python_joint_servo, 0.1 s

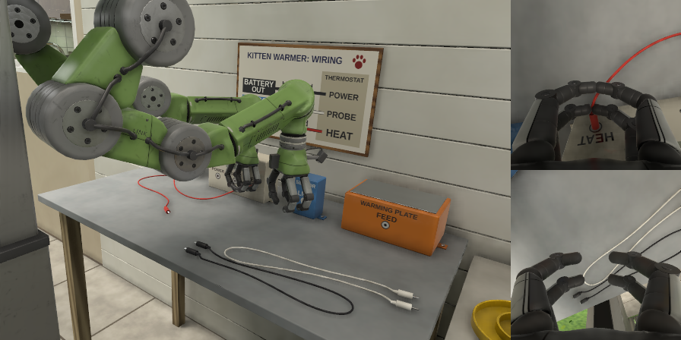R joints 12 -41 96 53 126 140 -124, 423 -269 113, 0 0 -100, -53 -85 0, 34, tips 18 -26 131, 18 25 130, -18 25 130, -18 -25 130. L joints -22 31 44 12 39 -115 -42, 575 -11 46, -10 2 -99, 21 98 0, 0, tips 18 5 131, 18 -5 132, -18 -14 131, -18 2 132. Torso joints 727. Base. Camera -308 -681 466, 78 55 -30, 58 -81 5
right.servo_j([0.206, -0.711, 1.680, 0.931, 2.204, 2.438, -2.157])
right.gripper.move(0.034)
right.move_thumb(0.018, -0.026, 0.131)
right.move_index(0.018, 0.025, 0.130)
right.move_middle(-0.018, 0.025, 0.130)
right.move_ring(-0.018, -0.025, 0.130)
left.servo_j([-0.390, 0.549, 0.774, 0.212, 0.687, -2.012, -0.726])
left.gripper.move(0.000)
left.move_thumb(0.018, 0.005, 0.131)
left.move_index(0.018, -0.005, 0.132)
left.move_middle(-0.018, -0.014, 0.131)
left.move_ring(-0.018, 0.002, 0.132)
torso.move(0.727)
base.move(0.000, 0.000, 0.000)

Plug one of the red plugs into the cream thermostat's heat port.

right.servo_j([0.205, -0.702, 1.676, 0.924, 2.205, 2.438, -2.156])
right.move_thumb(0.018, -0.025, 0.131)
left.servo_j([-0.384, 0.597, 0.724, 0.208, 0.676, -1.990, -0.736])
left.move_thumb(0.018, -0.012, 0.117)
left.move_index(0.018, 0.021, 0.110)
left.move_middle(-0.018, 0.012, 0.114)
left.move_ring(-0.018, -0.022, 0.111)
